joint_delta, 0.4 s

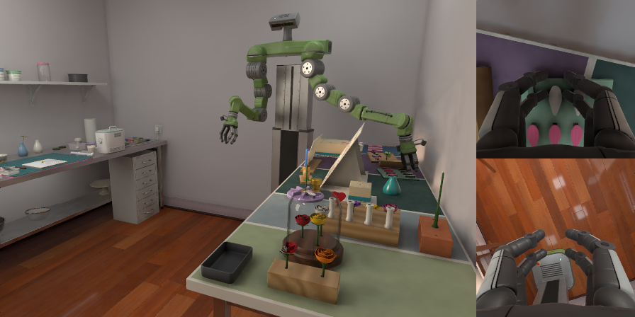R joints 0 -35 39 110 143 114 -116, 421 -197 115, 37 0 -93, -20 -98 -8, 31, tips 18 -24 146, 18 23 147, -18 23 147, -18 -23 147. L joints 77 35 21 26 15 -83 150, 184 799 33, -9 24 -97, 94 35 0, 24, tips 18 20 146, 18 -20 146, -18 -20 146, -18 20 146. Torso joints 819. Base. Camera 1986 924 437, -81 -54 -22, -55 83 1

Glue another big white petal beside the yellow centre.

R500500500500500500500501t500500500i500501500m500501500r500499500 L500504493497497509497500t500500500i500500500m500500500r500500500 B500500500
